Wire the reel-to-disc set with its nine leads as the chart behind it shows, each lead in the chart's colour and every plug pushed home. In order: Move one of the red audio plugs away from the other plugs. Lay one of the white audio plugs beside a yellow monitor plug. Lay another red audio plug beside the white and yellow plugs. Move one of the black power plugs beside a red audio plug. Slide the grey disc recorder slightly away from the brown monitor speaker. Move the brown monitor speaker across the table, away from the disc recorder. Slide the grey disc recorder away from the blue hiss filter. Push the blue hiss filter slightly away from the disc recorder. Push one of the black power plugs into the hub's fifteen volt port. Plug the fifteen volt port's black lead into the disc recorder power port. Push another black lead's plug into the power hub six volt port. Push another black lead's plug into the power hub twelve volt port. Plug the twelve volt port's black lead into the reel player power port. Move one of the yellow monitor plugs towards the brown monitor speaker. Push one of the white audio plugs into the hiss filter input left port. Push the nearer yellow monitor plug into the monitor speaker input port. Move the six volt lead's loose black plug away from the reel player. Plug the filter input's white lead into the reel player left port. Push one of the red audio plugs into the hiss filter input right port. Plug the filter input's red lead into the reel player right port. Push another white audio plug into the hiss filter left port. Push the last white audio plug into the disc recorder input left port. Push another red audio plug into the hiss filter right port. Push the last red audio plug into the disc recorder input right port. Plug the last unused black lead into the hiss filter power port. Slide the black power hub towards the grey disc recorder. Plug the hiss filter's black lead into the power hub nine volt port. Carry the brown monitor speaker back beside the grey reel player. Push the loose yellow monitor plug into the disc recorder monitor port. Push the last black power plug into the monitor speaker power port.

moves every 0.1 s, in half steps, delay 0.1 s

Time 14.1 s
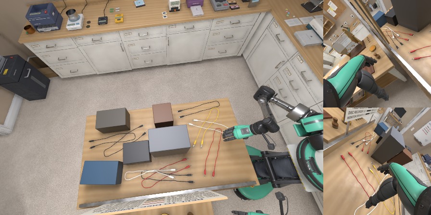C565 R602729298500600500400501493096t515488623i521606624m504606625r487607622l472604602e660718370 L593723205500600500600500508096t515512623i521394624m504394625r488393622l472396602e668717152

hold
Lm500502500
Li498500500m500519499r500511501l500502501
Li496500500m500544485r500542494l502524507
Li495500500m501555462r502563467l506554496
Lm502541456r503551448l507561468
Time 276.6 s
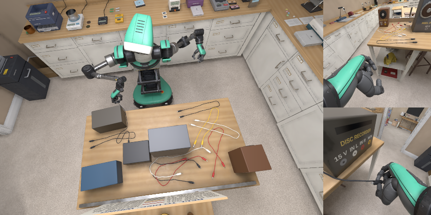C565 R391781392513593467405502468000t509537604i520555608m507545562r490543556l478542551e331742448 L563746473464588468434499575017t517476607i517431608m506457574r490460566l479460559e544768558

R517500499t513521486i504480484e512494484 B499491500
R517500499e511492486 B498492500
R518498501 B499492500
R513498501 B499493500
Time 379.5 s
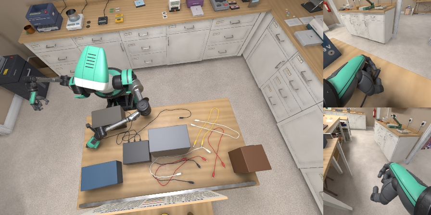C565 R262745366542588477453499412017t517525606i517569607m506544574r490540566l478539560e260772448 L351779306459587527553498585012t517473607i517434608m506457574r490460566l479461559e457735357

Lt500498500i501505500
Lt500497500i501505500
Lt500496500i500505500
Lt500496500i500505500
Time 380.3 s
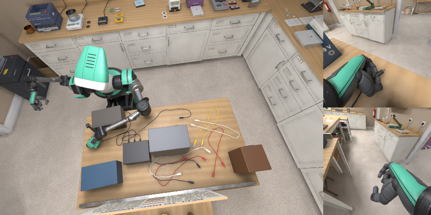C565 R262745366542588477453499412017t517525606i517569607m506544574r490540566l478539560e260772448 L351779305459587527553498585005t517469606i519442608m506457574r490460566l479461559e457735357

L501490502i501508496m500500497r500500497
L501494502t501490496i501510496m500500497r500500497l501499497
Lt501490495m500500497
Lm500500497r500500497l500500498
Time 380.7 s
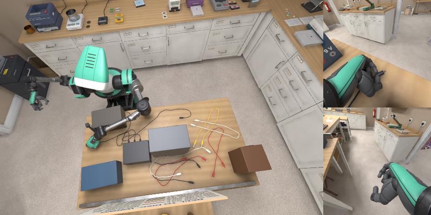C565 R262745366542588477453499412017t517525606i517569607m506544574r490540566l478539560e260772448 L351777306459587527553498585002t518467606i519443607m506457570r490460562l479461556e457735357

Li502510494m500500497r500500497l500500498
hold
L500504500498496501500m500500497r500499498l500499498
L500508500498490501500
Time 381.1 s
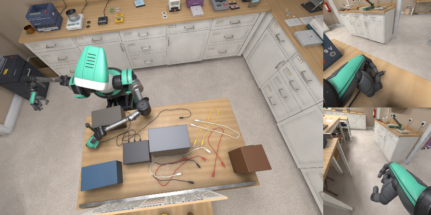C565 R262745366542588477453499412017t517525606i517569607m506544574r490540566l478539560e260772448 L351777306459587527553498585002t518467607i518443608m506457567r491460558l479460553e457735357

L500510500498488501500e504484505
L501510502498488501500m500499498r499499499l500499499
hold
Lt501491495i502509495r499499499l500499499
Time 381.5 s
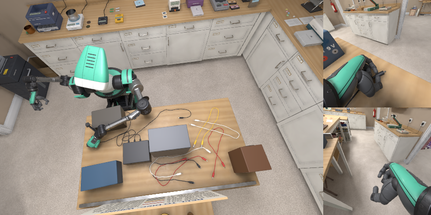C565 R262745366542588477453499412017t517525606i517569607m506544574r490540566l478539560e260772448 L351779305457587522546500589002t518467607i519444607m506456564r490459557l479459552e458732358

Lt500490494i502510494m500499499r500498499
hold
L500500500500500500500
hold
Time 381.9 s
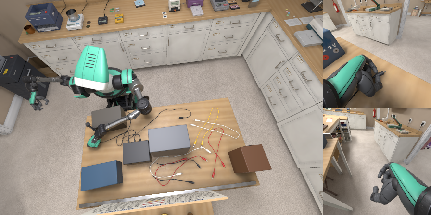C565 R262745366542588477453499412017t517525606i517569607m506544574r490540566l478539560e260772448 L351779305456587522545501589002t518466607i519443607m506455562r490457556l478458551e458732358

hold
hold
Lt501492495i502509495
Lt500496498i501504498
Lt500501500i500499500
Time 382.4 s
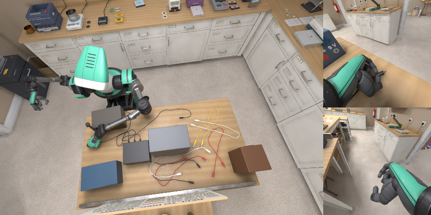C565 R262745366542588477453499412017t517525606i517569607m506544574r490540566l478539560e260772448 L351779305456587522545501589002t518466607i519444607m506455562r490457556l478458551e458732358

hold
Lt500502500i500498500
Lt500503500i500497500
Lt500505500i499495500m500500501
